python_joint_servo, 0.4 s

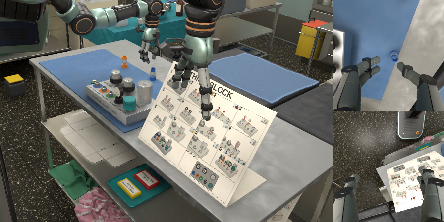R joints -14 129 120 118 -59 -63, 411 -385 363, 0 0 -100, 0 100 0, 126, tips 0 -75 146, 12 74 147, -12 74 147. L joints 34 21 64 18 -100 -155, 573 414 120, -1 0 -100, 83 56 -1, 37, tips 0 28 145, 12 -26 147, -12 -26 146. Torso joints 861. Base. Camera 97 -1018 736, 32 80 -51, 94 -34 6
right.servo_j([-0.244, 2.248, 2.095, 2.062, -1.031, -1.098])
right.gripper.move(0.126)
right.move_thumb(0.000, -0.075, 0.146)
right.move_index(0.012, 0.074, 0.147)
right.move_middle(-0.012, 0.074, 0.147)
left.servo_j([0.596, 0.375, 1.120, 0.316, -1.751, -2.709])
left.gripper.move(0.037)
left.move_thumb(0.000, 0.028, 0.145)
left.move_index(0.012, -0.026, 0.147)
left.move_middle(-0.012, -0.026, 0.146)
torso.move(0.861)
base.move(0.000, 0.000, 0.000)

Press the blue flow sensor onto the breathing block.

right.servo_j([-0.240, 2.243, 2.097, 2.058, -1.035, -1.096])
left.servo_j([0.687, 0.343, 0.866, 0.260, -1.578, -2.731])
left.move_index(0.012, -0.026, 0.146)
left.move_middle(-0.012, -0.027, 0.146)
